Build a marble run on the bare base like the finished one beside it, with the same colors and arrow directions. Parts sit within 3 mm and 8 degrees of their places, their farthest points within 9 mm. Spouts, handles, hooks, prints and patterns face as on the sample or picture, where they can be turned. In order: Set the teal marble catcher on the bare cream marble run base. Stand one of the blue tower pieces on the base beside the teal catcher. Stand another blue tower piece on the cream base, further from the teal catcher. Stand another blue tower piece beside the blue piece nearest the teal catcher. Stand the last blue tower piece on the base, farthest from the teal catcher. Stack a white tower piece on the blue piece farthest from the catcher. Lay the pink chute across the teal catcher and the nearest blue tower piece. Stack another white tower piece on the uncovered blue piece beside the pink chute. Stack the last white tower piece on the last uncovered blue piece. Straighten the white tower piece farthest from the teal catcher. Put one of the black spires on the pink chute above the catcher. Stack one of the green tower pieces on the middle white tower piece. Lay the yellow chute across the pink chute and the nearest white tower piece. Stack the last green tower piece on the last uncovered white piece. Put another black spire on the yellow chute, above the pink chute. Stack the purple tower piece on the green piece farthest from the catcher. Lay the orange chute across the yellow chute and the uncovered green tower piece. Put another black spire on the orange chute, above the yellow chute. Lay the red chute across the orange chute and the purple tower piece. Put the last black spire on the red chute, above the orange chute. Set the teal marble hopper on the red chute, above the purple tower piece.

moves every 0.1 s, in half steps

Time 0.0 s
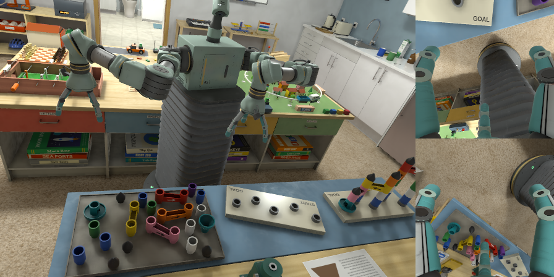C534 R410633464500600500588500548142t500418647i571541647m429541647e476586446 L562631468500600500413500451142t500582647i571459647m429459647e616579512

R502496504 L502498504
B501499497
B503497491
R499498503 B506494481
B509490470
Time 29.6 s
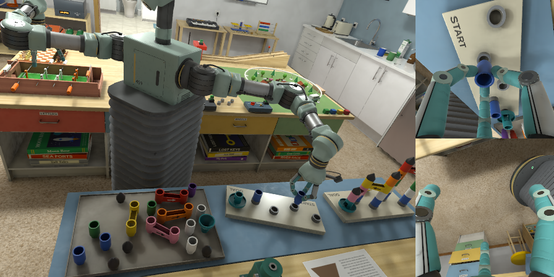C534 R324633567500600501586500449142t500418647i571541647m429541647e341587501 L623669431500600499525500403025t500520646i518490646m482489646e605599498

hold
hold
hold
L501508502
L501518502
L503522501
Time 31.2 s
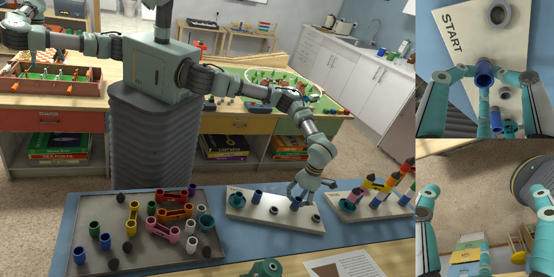C534 R323634568500600500586500449142t500418647i571541647m429541647e341587501 L622678431500600499525499403024t500519645i518490644m483489645e604605497

hold
hold
L501516502t500490496i486508494m513508494
L499508503t500500501i499500500m500500501
L500504500t500501500i501499500m499499500
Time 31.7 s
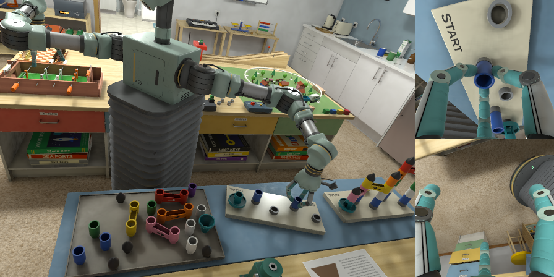C534 R324633567500600501586500449142t500418647i571541647m429541647e341587501 L622679431500600499525499403027t500521646i520489645m482489645e604605497

L500502500t500502499i501499500m498499500
L501496502t500503499i502499500m497499500
L499490503t500506500i504498500m495498500
L499478503t500506501i506497501m494498501
L499464503t500505501i503498501
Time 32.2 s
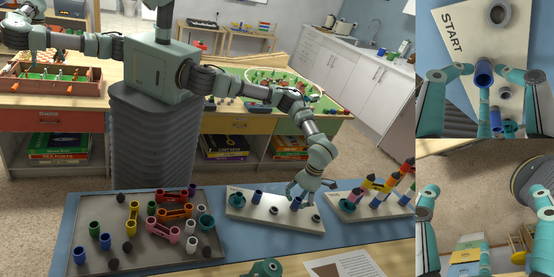C534 R324633567500600501586500449142t500418647i571541647m429541647e341587501 L622677430500600499525499403040t500528646i525486646m476486646e604604497

L496448502
L483440497500498500500i500499501
L449448483t500501500e501480493
L409464468e501496482
L375482455500498500500e501508467
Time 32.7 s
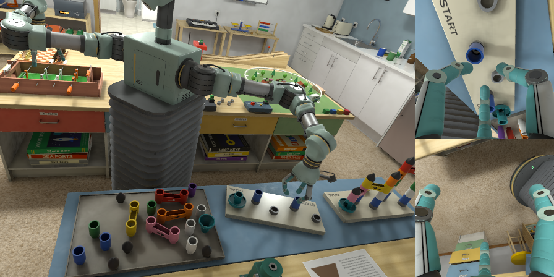C534 R324633567500600501586500449142t500418647i571541647m429541647e341587501 L613668427500600500526499403043t500530646i526485647m475485646e605599497

L357492449500496500500e500514450
L350496448500494500500e498514437
L348498447500494500500e495514419
L349498446501494502500m499499501e491510406
L349498446501494502500i501500500e486508395
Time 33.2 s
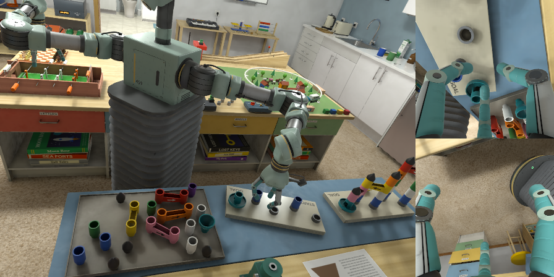C534 R324633567500600501586500449142t500418647i571541647m429541647e341587501 L581667415501600500530500405044t500530646i526485647m474485646e604602483

L349498446501492502500e478510385
L349498446500492500500
L349498446500492500500
L350500448498492501500
L350502448499492503500
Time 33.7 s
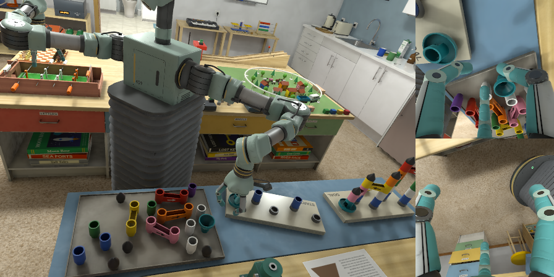C534 R324633567500600501586500449142t500418647i571541647m429541647e341587501 L549668403501600500535500406045t500530646i527485647m474484647e597601457

L350502448499492503500
L349504446501492502500
L349504446501492502500
L349504446501492502500e387472377
L350502448501492502500e376480384
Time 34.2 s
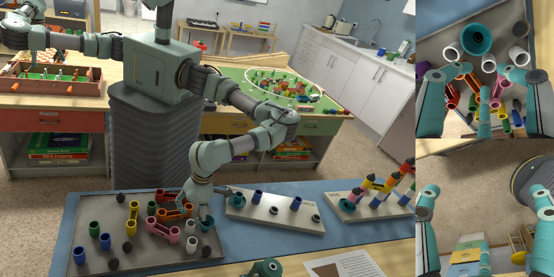C534 R324633567500600501586500449142t500418647i571541647m429541647e341586501 L517669391500600501540501409045t500530646i527485647m474484647e578596429

L350502448498492501500e368484394
L350502448498492501500
L349504446498492501500
L350502448
L352504447501494502500
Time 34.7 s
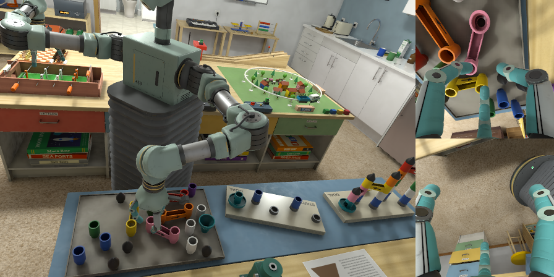C534 R324633567500600501586500449142t500418647i571541647m429541647e341586501 L485670380500600501545501411045t500530646i527485647m474484647e550594409

L355504450
L371502455499496503500
L390502463498498501500
L417500471498498501500
L441498480
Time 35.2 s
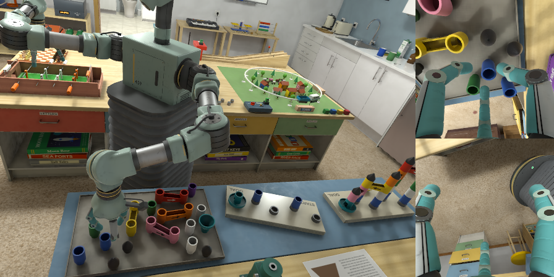C534 R324633567500600501586500449142t500418647i571541647m429541647e341586501 L460671371500600502547501412045t500530646i527485647m474484647e523596402

L467498489
hold
hold
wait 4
L504498500
L507498501
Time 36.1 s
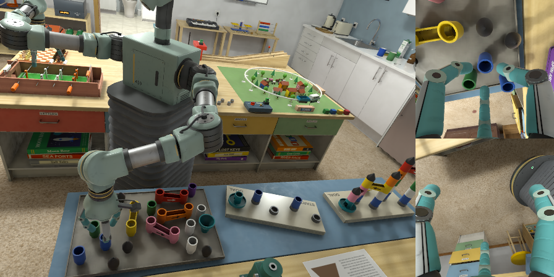C534 R324633567500600501586500449142t500418647i571541647m429541647e341586502 L457671369500600501547501412045t500530646i527485647m474484647e518597401

hold
hold
hold
hold
L502518499
L504538498497500499500
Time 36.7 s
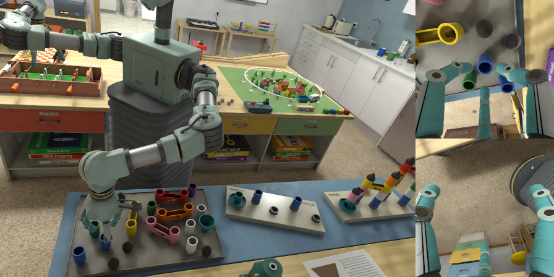C534 R324633567500600501586500449142t500418647i571541647m429541647e341586501 L457672369500600501547501412045t500530646i527485647m474484647e518597401

L504556500
L503556501t500497501i496502500m504503500
L501542502t500489501i489506500m511507500
L501526502t500491500i492505500m508505500
Lt500493498i491505497m509505497
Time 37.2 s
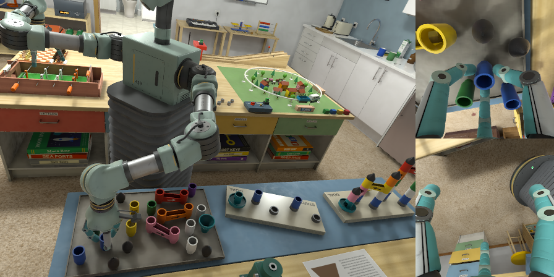C534 R324633567500600501586500449142t500418647i571541647m429541647e341586502 L457682369500600500547500412029t500522647i520489647m480489647e517603402

Lt500487494i482510491m517510491
L503502501t500480490i474515484m525515484
L505496502t500479489i474515483m526515483
L513478505
L526452510t500480490m526514484
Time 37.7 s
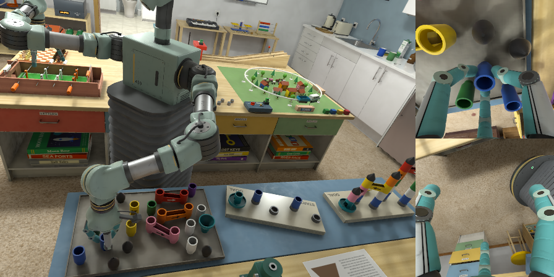C534 R324633567500600501586500449142t500418647i571541647m429541647e341586502 L458682369500600500547500412025t500520646i518489646m482490646e517603402

L545418517i475515484
L566398525
L600410539
L628438548
L650470556
